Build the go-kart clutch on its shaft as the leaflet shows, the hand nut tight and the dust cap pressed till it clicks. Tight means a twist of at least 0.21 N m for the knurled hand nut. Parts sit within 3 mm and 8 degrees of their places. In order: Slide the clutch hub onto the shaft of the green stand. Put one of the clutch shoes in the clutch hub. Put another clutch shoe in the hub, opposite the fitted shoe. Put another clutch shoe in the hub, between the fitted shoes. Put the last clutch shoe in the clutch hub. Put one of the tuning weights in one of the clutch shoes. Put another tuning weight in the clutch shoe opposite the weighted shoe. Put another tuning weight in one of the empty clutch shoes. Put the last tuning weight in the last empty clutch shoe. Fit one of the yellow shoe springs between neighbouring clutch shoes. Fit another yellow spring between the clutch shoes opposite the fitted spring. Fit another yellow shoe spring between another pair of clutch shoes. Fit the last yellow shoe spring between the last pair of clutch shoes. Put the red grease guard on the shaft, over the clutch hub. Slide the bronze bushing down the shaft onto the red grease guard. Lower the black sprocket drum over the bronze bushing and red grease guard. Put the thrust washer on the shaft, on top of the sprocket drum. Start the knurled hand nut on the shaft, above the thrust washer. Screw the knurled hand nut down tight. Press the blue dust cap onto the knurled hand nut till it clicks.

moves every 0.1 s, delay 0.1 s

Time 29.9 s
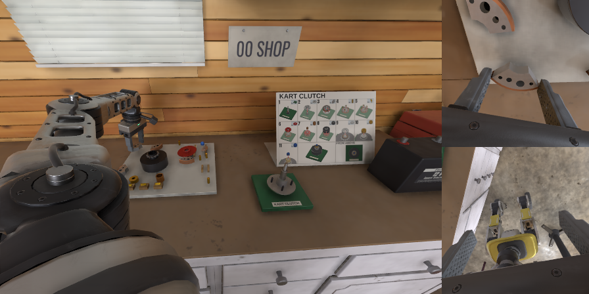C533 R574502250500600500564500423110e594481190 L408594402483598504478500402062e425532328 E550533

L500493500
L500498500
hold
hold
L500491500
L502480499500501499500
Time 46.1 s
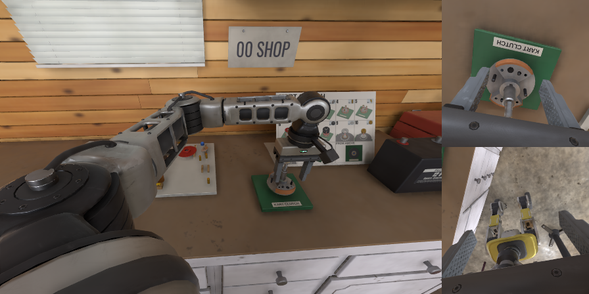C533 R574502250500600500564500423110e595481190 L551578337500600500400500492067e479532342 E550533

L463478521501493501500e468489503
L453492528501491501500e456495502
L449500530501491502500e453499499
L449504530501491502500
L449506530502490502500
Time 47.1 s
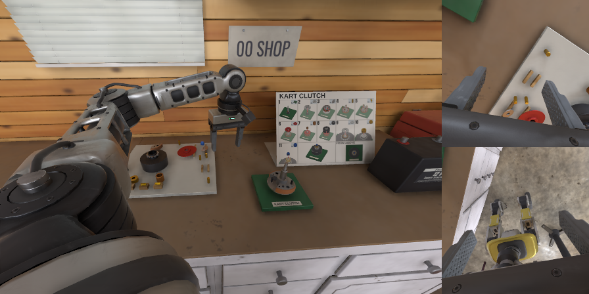C533 R574502250500600500564500423110e595481190 L500573366495600505408498461075e436531335 E550533

L448506530502490502500
L449506530502490501500
L449507530502491501500
L449507530502491501500
L449506530503490501500
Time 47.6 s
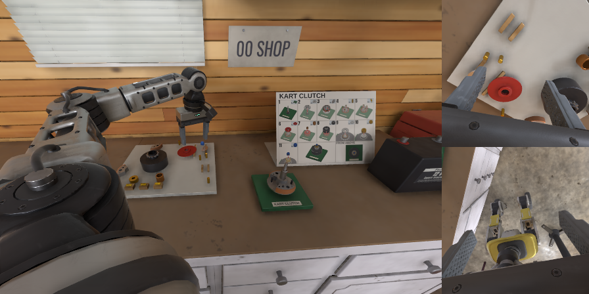C533 R574502250500600500564500423110e595481190 L472577383492599507417497444075e425531328 E550533

L449506529503490501500
L449507529503491501500
L450508529503491501500
L452509528502491501500
L456512526502492501500
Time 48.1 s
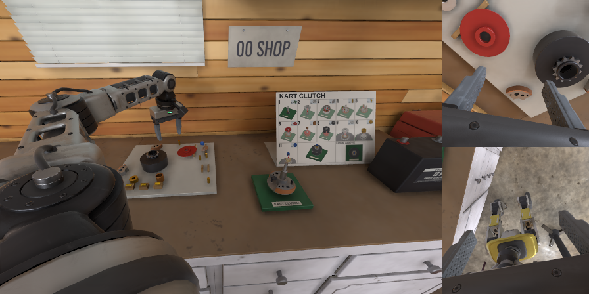C533 R574502250500600500564500423110e595481190 L444580399489599509429499430075e423531327 E550533

L460515524503493501500
L469517519502494501500
L482517512501496501500
L494513506
hold
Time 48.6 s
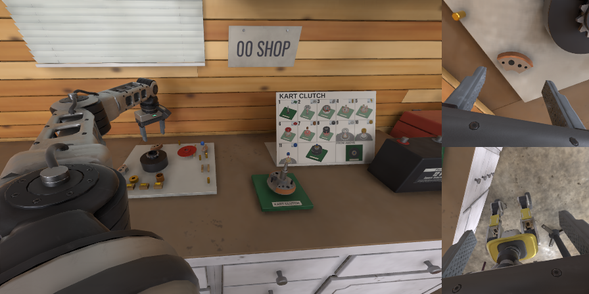C533 R574502250500600500564500423110e595481190 L427589408487599510437500423075e428532331 E550533

hold
L500500500501500500500
hold
hold
L501507500
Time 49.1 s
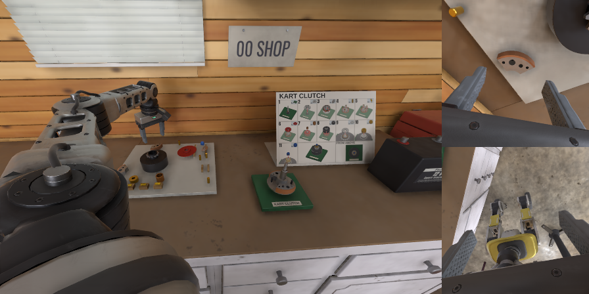C533 R574502250500600500564500423110e595481190 L427589409487598511437501423075e428532330 E550533

L501514500
L501519500
L501520500
L500517500
L500513500
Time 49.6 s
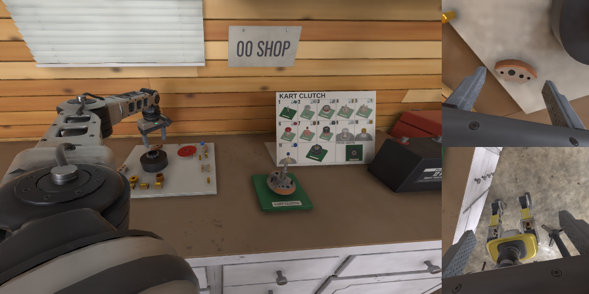C533 R574502250500600500564500423110e595481190 L427598408487598511437500423075e429534331 E550533

L500508500
hold
hold
L500500500500500500460
L500500500500500500460
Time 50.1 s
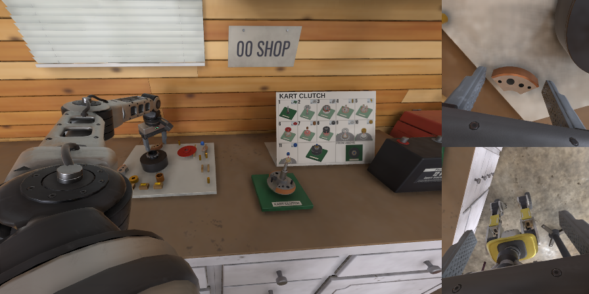C533 R574502250500600500564500423110e595481190 L427601409487598511437500423075e429535331 E550533

L500500500500500500460
L500500500500500500490
L500499500500500500490
L500496500500500500490
L500491500
L500486500
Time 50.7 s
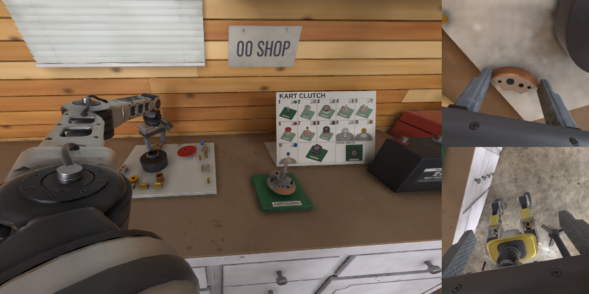C533 R574502250500600500564500423110e595481190 L427600408487598511437500423062e429534331 E550533

L500482500
L499484500
L500488500
L500493500
hold
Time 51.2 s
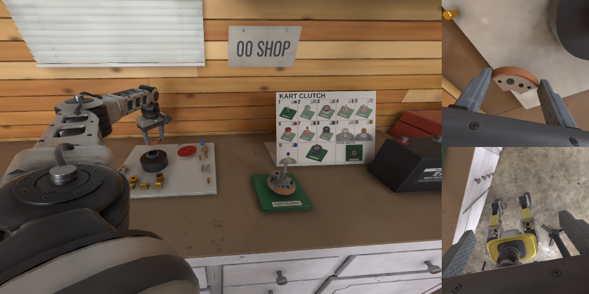C533 R574502250500600500564500423110e595481190 L427592409487598511437500423062e428533331 E550533

hold
hold
L501492500
L502481499
L509468496500499500500
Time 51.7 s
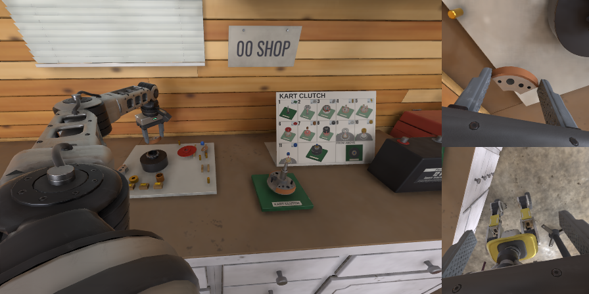C533 R574502250500600500564500423110e595481190 L427588408487598511437500423062e428532330 E550533

L519461492500497500500
L533467485499494500500
L544477479499492500500
L551486475500492500500
L554491474500491499500
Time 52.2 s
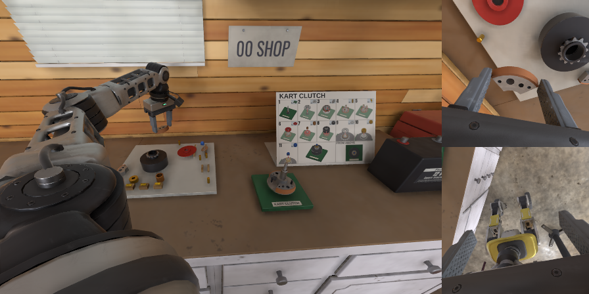C533 R574502250500600500564500423110e595481190 L446573400486598510445501416062e425530329 E550533

L555495474499491499500
L556496474499491499500
L556496474499491500500
L556496473499491500500e522501514
L556495473499491499500e525500514
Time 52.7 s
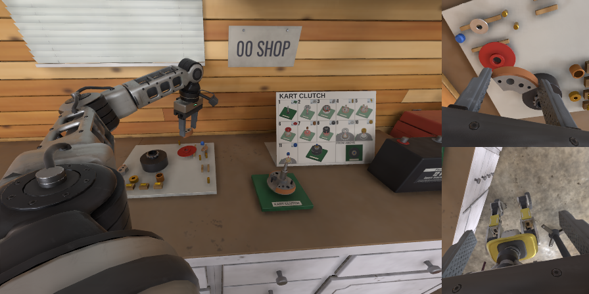C533 R573502250500600500564500424110e595481190 L476570385484599507461500408062e433532334 E550533

L555495474499492499500e529501514
L555496474499492500500e533502514
L555495474500491500500e537500513
L555494474500491500500e538497511
Re500499499 L555495474500491500500e540489509
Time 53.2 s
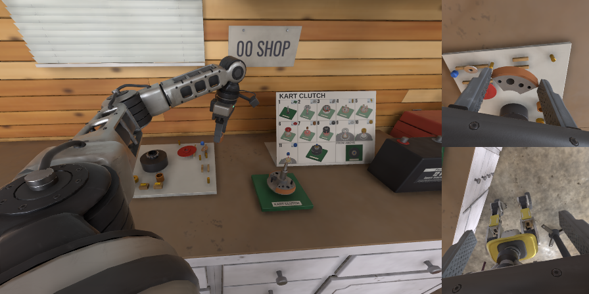C533 R573502250500600500564500424110e595481190 L507567371484599504476500403062e452532341 E550533

L555495475500491500500e540481505
L554494475500491500500e542477502
L554494475500491500500e545481499
L553495475500491500500e545483495
L551498475500492500500e547489493
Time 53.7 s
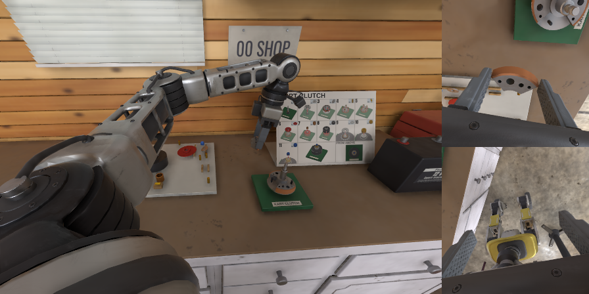C533 R574502250500600500564500423110e594481190 L537564357482598501494500400062e477521341 E550533

L549499477500492500500e545495490
L546504478500493500500e543499488
L541510481500494500500
L528520487500496499500
L514530493500497499500
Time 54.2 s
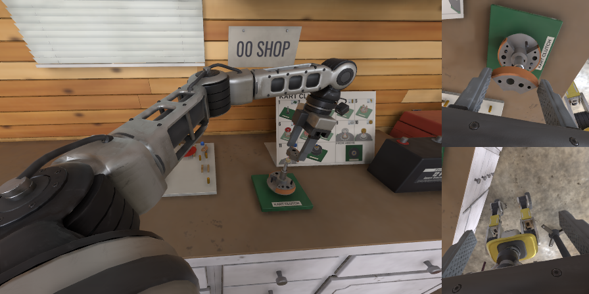C533 R574502250500600500564500423110e594481190 L559569347482598499506500400062e498522336 E550533

L504535498
L501534500
L500526500
L500517500
L500508500
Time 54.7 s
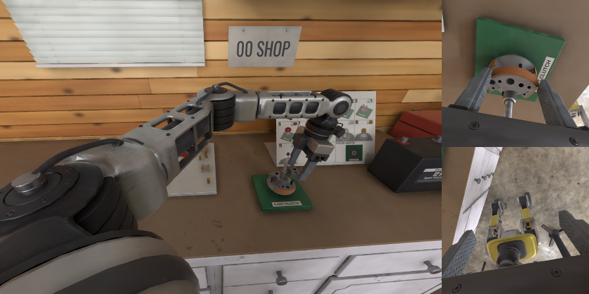C533 R574502250500600500564500423110e594481190 L561585346483598498507500400062e499529336 E550533

hold
L500499500
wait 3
L499501500
L499504500
L499505500
L498504500
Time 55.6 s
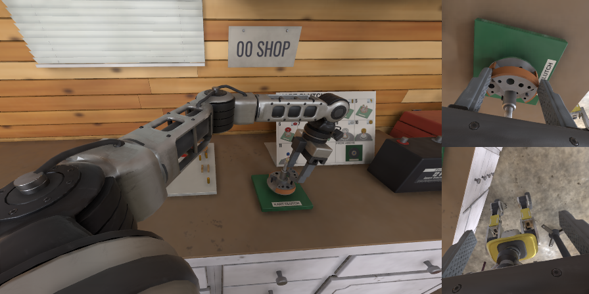C533 R574502250500600500564500423110e594481190 L561587346483598498507500400062e499530336 E550533

L499504500
L499504500e500497499
L500506500e501499500
L500508500501500500500
L500508500
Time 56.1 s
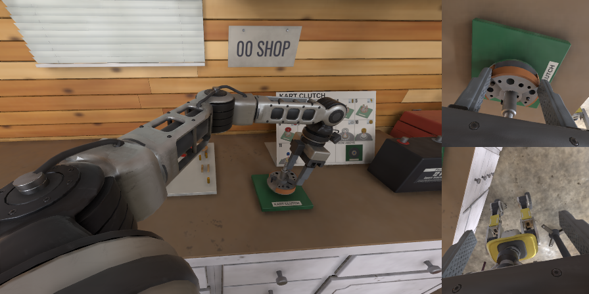C533 R574502250500600500564500423110e594481190 L560590346483598498507500400062e498531336 E550533

L500507500
hold
hold
hold
L500500500500500500510
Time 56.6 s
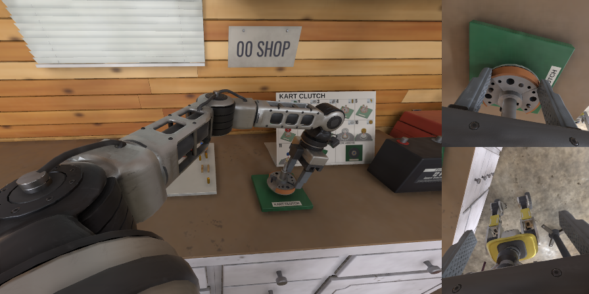C533 R574502250500600500564500423110e595481190 L560592346483598499507500400062e499532336 E550533

L500500500500500500505
hold
hold
L500496500
L500490500
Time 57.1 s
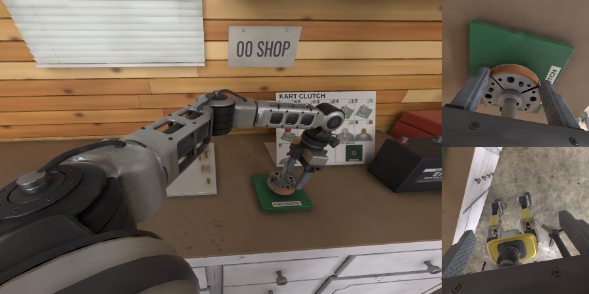C533 R574502250500600500564500423110e595481190 L560592346482598499507500400067e499532336 E550533

L500479500
L499467500
L495459500
L487456501
L473465504500501499508e472481508
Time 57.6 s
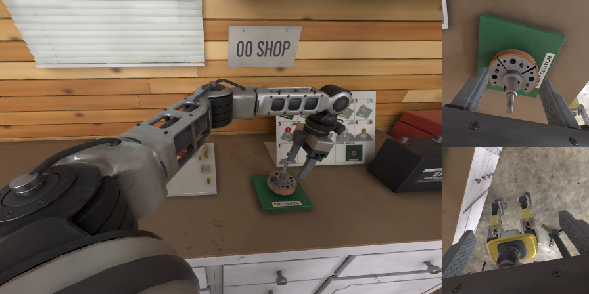C533 R574502250500600500564500423110e594481190 L558576346483599499507501400067e496524337 E550533

L457481507e455489512
L446494508499500499500
L443501508499500498500
L443504508500501498500
L443506508500501499500
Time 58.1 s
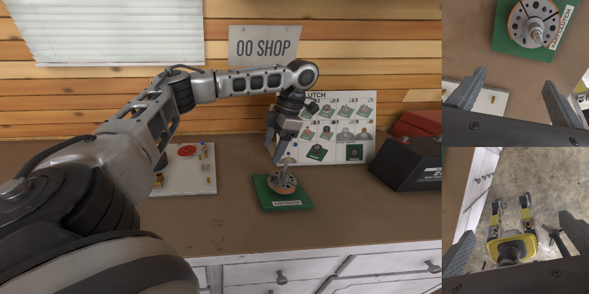C533 R574501250500600500564500423110e594481190 L533568350486599499506500400075e466523342 E550533

L442507508499501499500
L442507508499500499500
L442507508500500498500
L443507508
L443507508500501499500
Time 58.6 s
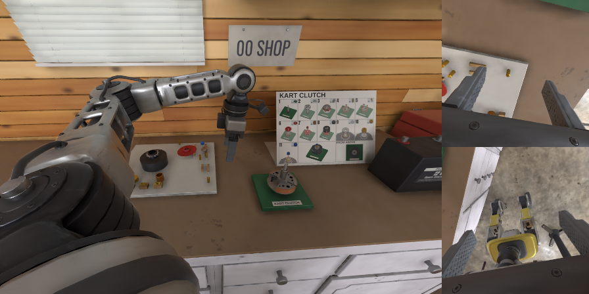C533 R574501250500600500564500423110e594481190 L501572354490599500505500400075e435528335 E550533

L443507508500501499500
L443506508500501499500
L443506507500500498500
L443506508500500498500
L442506508e472508467
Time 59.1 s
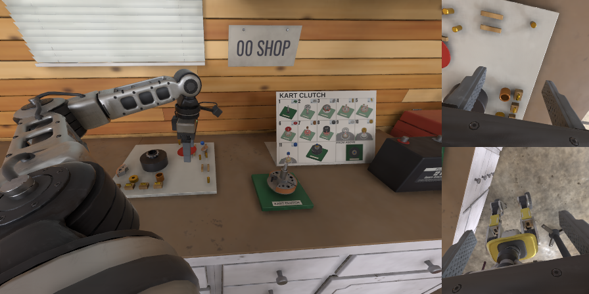C533 R574501250500600500564500423110e594481190 L470575358493600500504500400075e412532317 E550533

L443506508500501499500e476510468
L443507508500501498500e481508471
L443507508e484506473
L443506508500500499500
L445507508500501499500
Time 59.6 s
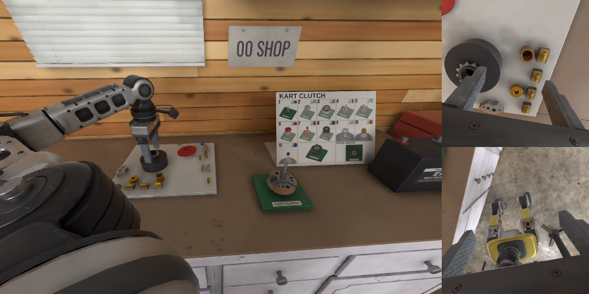C533 R574502250500600500564500423110e594481190 L438579363497600500503500400075e402537301 E550533

L447509507500501499500
L450511507501500499500
L454514506501500499500e497505492
L465516505500501499500
L479516504
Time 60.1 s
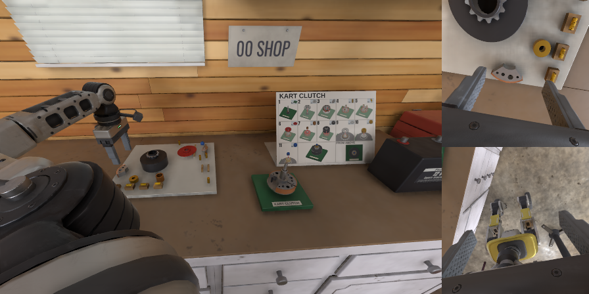C533 R573502250500600500564500423110e594481190 L411586366500600500502500400075e399538296 E550533

L491512502
hold
L500501500
L500500500
hold
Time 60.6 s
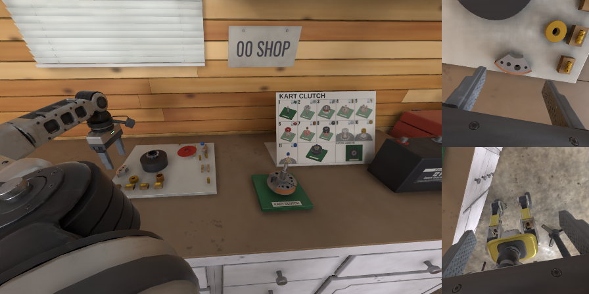C533 R574502250500600500564500423110e594481190 L407590367500600500501500400075e399539295 E550533

L500503501
L500510501
L500516502
L500519502
L500519501
L500516501
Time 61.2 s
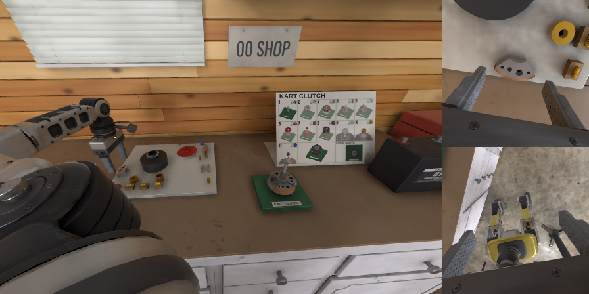C533 R574502250500600500564500423110e594481190 L407597368500600500501500400075e400540296 E550533

L500510500
L500505500
hold
hold
L499500500500500500460
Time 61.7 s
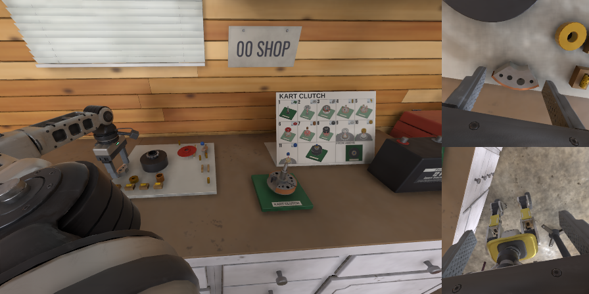C533 R574502250500600500564500423110e594481190 L407601368500600500501500400075e400540296 E550533

L499500500500500500460
L500500500500500500460
L500500499500500500490
L500499500500500500490
L500496500500500500490
L500491500
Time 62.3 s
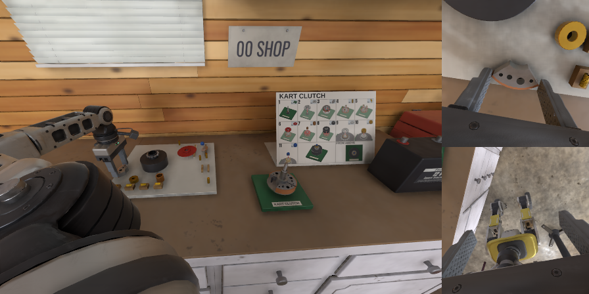C533 R574502250500600500564500423110e594481190 L406601368500600500501500400062e400540296 E550533

L500486500
L500483500
L501484500e500501499
L501487500
L500493500
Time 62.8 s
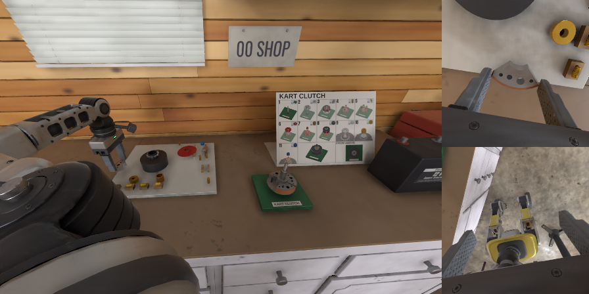C533 R573502250500600500564500423110e594481190 L407593368500600500501500400062e400540296 E550533

hold
hold
L500491500
L502480500
L511468498
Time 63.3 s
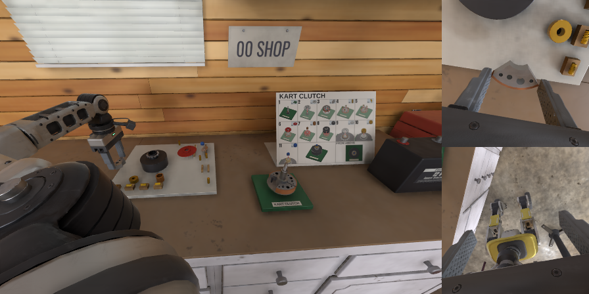C533 R574502250500600500564500423110e595481190 L406590368500600500501500400062e400538296 E550533

L522461496500499500500
L537466494e501487505
L550476492e501481506
L558486490e503486509
L561492490500499499500
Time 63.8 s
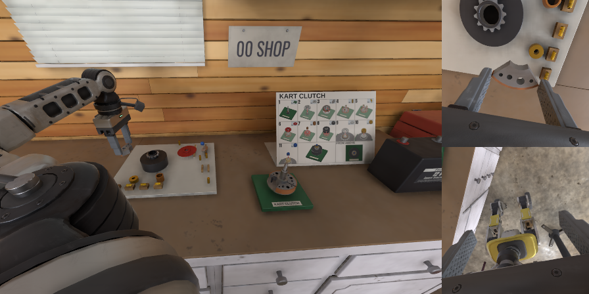C533 R574502250500600500564500423110e594481190 L425573365499600500502500400062e401531299 E550533

L561494490
L561494490
L561494489499499500500
L561494489
L561494490
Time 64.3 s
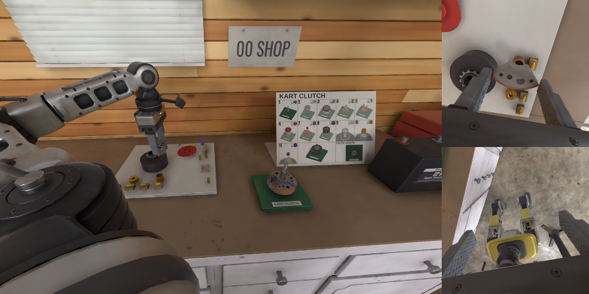C533 R574502250500600500564500423110e594481190 L459570359499600500504500400062e409530313 E550533

L561495490500499499500
L561494490
L560494490
L560494490500499500500
Re500500501 L561494489e548496529
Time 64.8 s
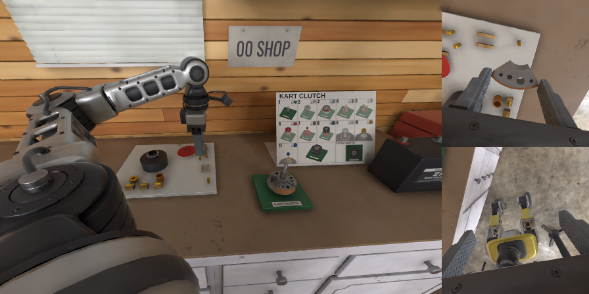C533 R574502250500600500564500423110e594481190 L492567353499600500505500400062e430530332 E550533

L561494490
L559494490
L557497490500499499500
L555499491
L552503491
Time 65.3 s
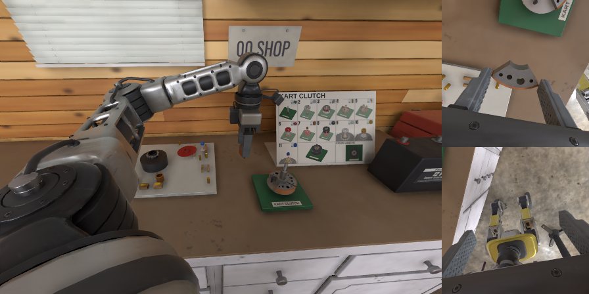C533 R574502250500600500564500423110e594481190 L525564348499600500506500400062e458528342 E550533

L547508492
L533519494e528502500
L517530497501499500500
L506535500
L501534501
